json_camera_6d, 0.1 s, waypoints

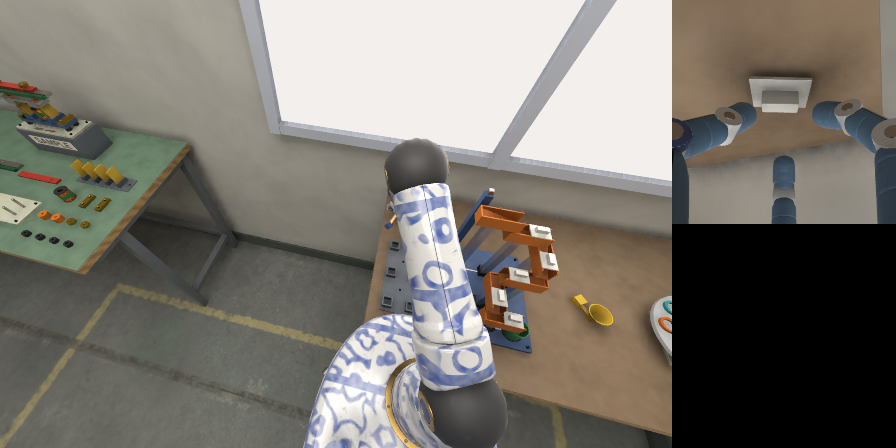R 255 -48 971, 30 19 93, -39 -87 30, 47, tips 0 -31 147, 28 16 147, -27 15 146. Base. Camera 815, 0 -57 -82
{"arm": {"position": [0.255, -0.048, 0.971], "rotation": [-0.871, 0.453, 0.193, -0.386, -0.872, 0.301], "gripper": 0.047, "thumb": [0.000, -0.031, 0.147], "index": [0.028, 0.016, 0.147], "middle": [-0.027, 0.015, 0.146]}, "base": [0.000, 0.000, 0.000]}

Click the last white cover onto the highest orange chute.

{"arm": {"position": [0.256, -0.053, 0.962], "rotation": [-0.944, 0.255, 0.211, -0.188, -0.937, 0.294], "gripper": 0.046, "thumb": [0.000, -0.031, 0.147], "index": [0.027, 0.016, 0.146], "middle": [-0.027, 0.016, 0.146]}, "base": [0.000, 0.000, 0.000]}
